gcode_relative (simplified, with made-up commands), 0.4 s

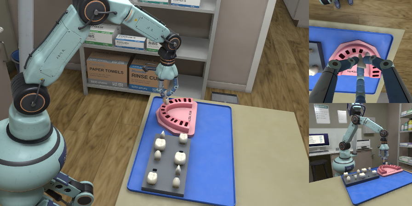R 479 156 122, -1 0 -100, 67 75 0, 12, tips 0 -13 146, 13 7 146, -13 7 146. Base. Camera 246 -971 905, 13 80 -59, 99 -13 5

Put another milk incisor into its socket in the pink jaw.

G91 G1 X-0.7 Y0.1 Z-20.5 A4.7 B-3.1 C1.8 S0.2
